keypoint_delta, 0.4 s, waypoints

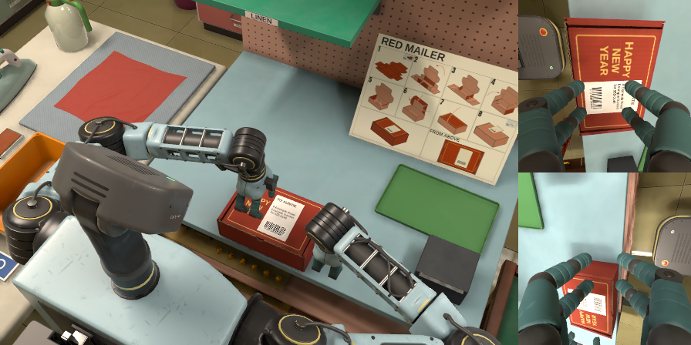R 130 1021 558, 14 95 27, -45 31 -84, 28, tips 19 -22 131, 19 22 131, -19 22 131, -19 -22 131. L -35 1035 712, 7 99 12, 46 -13 88, 45, tips 19 30 131, 19 -31 131, -19 -31 131, -19 30 131. Base. Camera 2011, -3 79 61, 100 3 0

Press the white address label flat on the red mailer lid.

R500500501503499503499502496t500500500i500500500m500501501r500499500 L386475501519477539517503537t500500500i500500500m500500501r500499500 B500500500
